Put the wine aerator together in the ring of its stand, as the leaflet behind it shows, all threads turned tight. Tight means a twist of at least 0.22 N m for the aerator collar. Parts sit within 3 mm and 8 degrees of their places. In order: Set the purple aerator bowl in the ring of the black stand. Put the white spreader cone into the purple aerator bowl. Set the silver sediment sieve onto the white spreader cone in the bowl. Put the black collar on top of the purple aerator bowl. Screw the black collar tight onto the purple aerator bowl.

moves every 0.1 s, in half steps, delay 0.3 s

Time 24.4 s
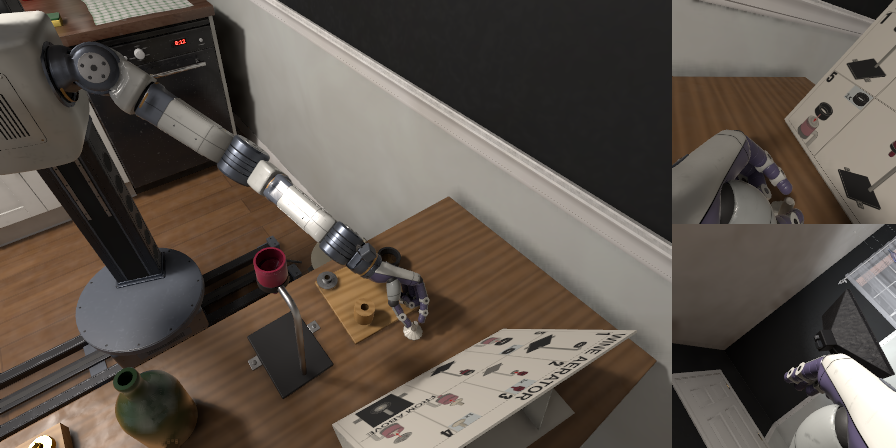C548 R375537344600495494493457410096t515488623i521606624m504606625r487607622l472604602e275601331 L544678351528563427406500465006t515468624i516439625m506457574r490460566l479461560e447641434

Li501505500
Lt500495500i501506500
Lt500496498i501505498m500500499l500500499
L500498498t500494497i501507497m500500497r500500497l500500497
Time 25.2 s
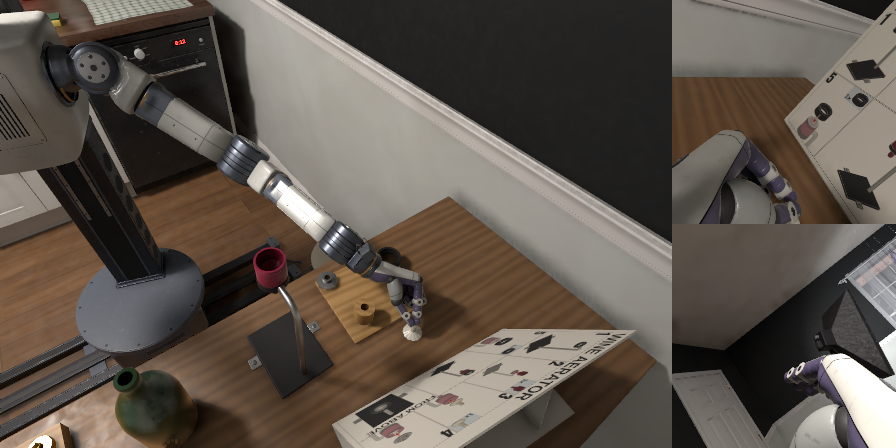C548 R375537343600495494493457410096t515488623i521606624m504606625r487607622l472604602e275601331 L543677350528563427406500465000t515462624i517451625m506457572r491460564l479461558e447641434

L466404497500506500500t500494499i500501500m500500499r500499499l500499499
L460402497500506500500t500495499i500499500m500500502r500500501l500500502
L455404496500506500500t501492498i501504499m500500503r500500503
L453404494500508500500t501489497i501509497m500499500r499500500l501500500
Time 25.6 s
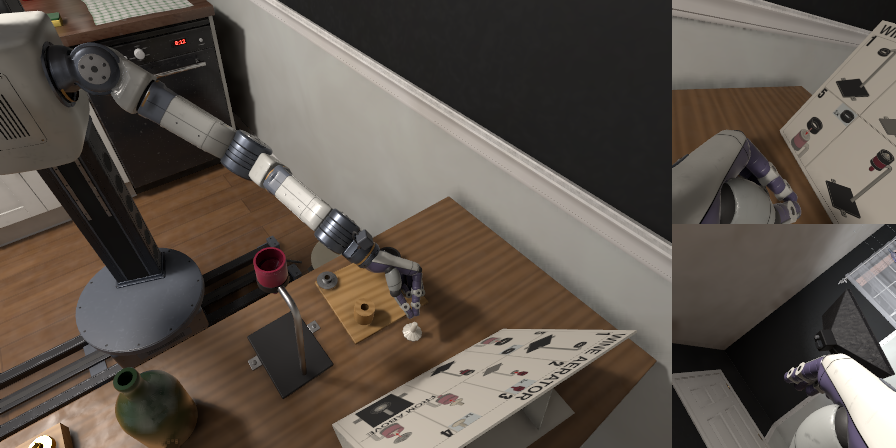C548 R375537343600495494493457410096t515488623i521606624m504606625r487607622l472604602e275601331 L540663350528563427406501465000t515461625i517450625m506457569r490459562l479460556e450638442

L449406492502508502500t501494498i501507498m500500497r500499498l501500498
L447408493502508502500i501506498e517468515
L445408493500508502500t501496498i501504498m500500499r500500499
L441410493500508500500m500500501l500500501
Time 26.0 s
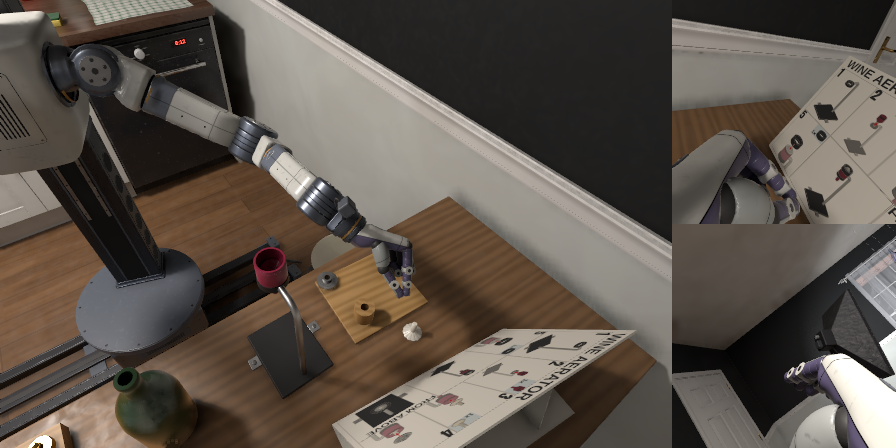C548 R375537343600495494493457410096t515488623i521606624m504606625r487607622l472604602e275601331 L530643349524563426405501470000t515458625i516448626m506456570r490459563l479460557e453634447

L439412493500508500500t500498499i500499500m500500503r500500502
L437416493502508502500m500500503r500500503l500501502
L433416492502510502500m500500503l500501502e511472491
L429422490500510500500i500499500m500500502r500501502l500501502e511472487
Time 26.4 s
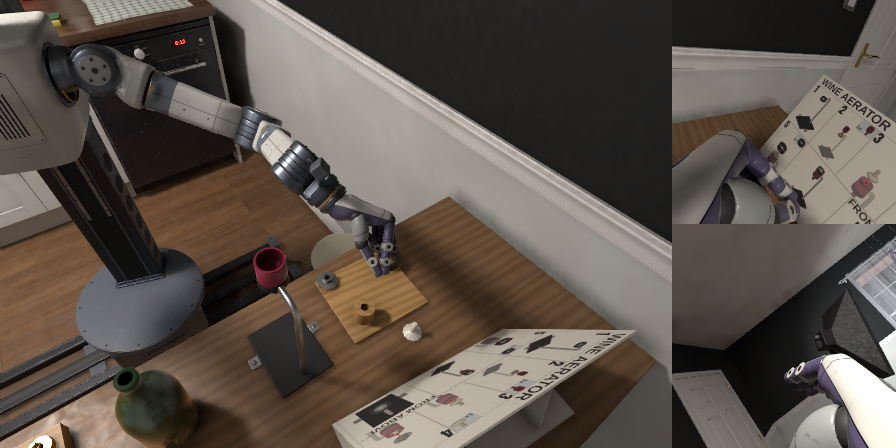C548 R375537343600495494493457410096t515488623i521606624m504606625r487607622l472604602e275601331 L518625348520563425403501474000t515461625i517450625m506456569r490459561l479460556e456628448

L425426490500508500500m500500502
L421430491500506502500r500500501
L415440489502506502500
L411452490502506500500
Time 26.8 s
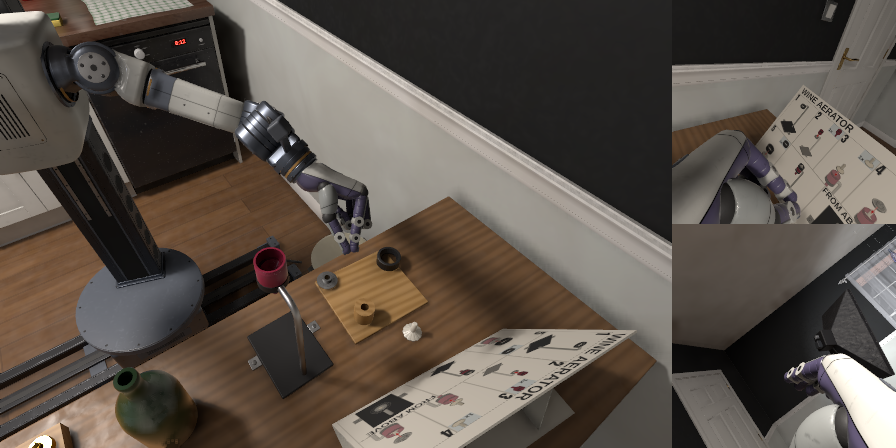C548 R375537344600495494493457410096t515488623i521606624m504606625r487607622l472604602e275601331 L501606346515564425402501481000t514461625i517450625m506456573r490460565l478461558e458623445

L409480488500506500500
L419508489e495510484
L447530493
L476534496
